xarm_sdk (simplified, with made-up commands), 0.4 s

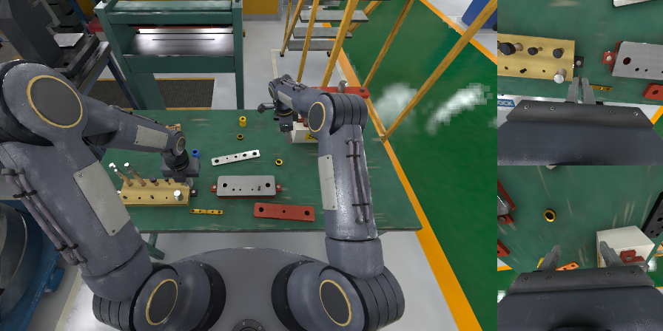R 636 -166 118, -2 -26 -97, 100 -8 0, 76. L 407 214 114, 0 0 -100, 1 -100 0, 6. Base. Head 0 56. Camera 45 0 764, 56 0 -83, 0 -100 0
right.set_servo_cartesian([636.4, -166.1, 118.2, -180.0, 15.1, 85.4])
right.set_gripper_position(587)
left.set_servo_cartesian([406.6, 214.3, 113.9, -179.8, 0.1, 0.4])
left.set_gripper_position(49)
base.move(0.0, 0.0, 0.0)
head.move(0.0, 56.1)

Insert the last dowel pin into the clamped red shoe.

right.set_servo_cartesian([636.4, -166.1, 118.3, -180.0, 15.1, 85.3])
left.set_servo_cartesian([415.7, 112.3, 102.6, -180.0, 0.0, 0.3])
left.set_gripper_position(0)
